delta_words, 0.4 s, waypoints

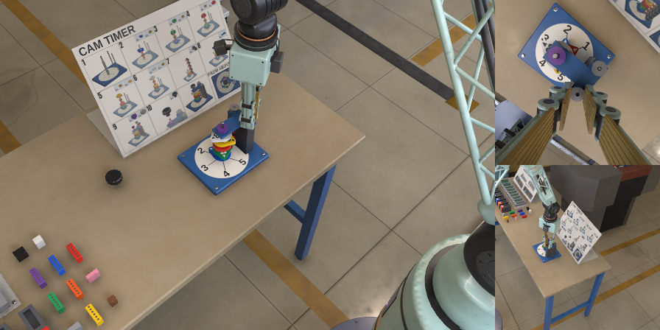R 50 913 824, 0 100 0, 27 0 96, 22. Camera 1860, 4 80 59, 100 -5 0

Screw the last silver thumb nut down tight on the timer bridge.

R up 1 cw 21 open 11
